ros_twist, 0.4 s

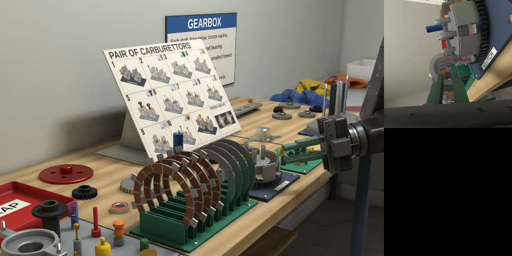R 387 -296 80, 98 0 -18, -18 9 -98, 15. Base. Camera 713 662 394, -13 -96 -26, -99 13 1

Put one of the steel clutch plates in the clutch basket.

twist: {linear: {x: 0.049, y: 0.042, z: 0.039}, angular: {x: 0.33, y: 0.54, z: 1.13}}
gripper: {position: 0.015}
cmd_vel: {linear: {x: 0.000, y: 0.000}, angular: {z: 0.000}}
